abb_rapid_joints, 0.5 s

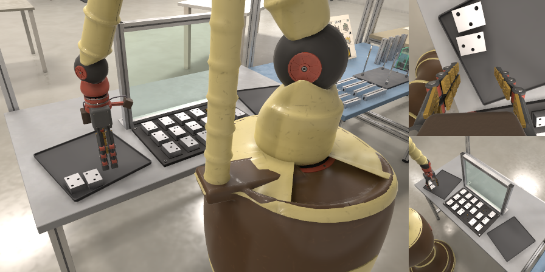R joints -48 24 42 90 -2 23 -47, 380 387 81, 1 -1 -100, 99 11 0, 70. Torso joints 358. Base. Camera -433 364 648, 80 -28 -54, -31 -95 4
MoveAbsJ [-48.1,24.3,42.2,90.1,-1.6,23.3,-46.7], vmax, fine, tool0;
g_MoveTo 70.4;
Set_torso [358.5];
Set_base [0.0,0.0,0.0];

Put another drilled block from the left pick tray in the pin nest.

MoveAbsJ [-52.2,28.8,40.8,85.3,0.5,24.9,-53.3], vmax, fine, tool0;
Set_base [0.0,0.1,0.0];
